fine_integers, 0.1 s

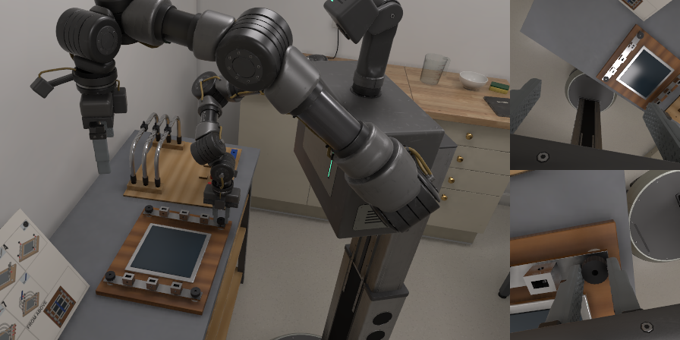R 312 -276 57, 0 0 -100, -94 33 0, 26. L 594 98 594, 0 0 -100, 0 -100 0, 110. Base. Camera 502 821 1054, -21 -79 -58, -98 21 7
31210,-27559,5670,-18198,25602,-32,2629,59404,9798,59375,-31414,1,5,11000,0,0,0

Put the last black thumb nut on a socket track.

31185,-27484,5556,-11338,29299,-30,37,59402,9798,59385,-31414,2,3,11000,3,-1,-1
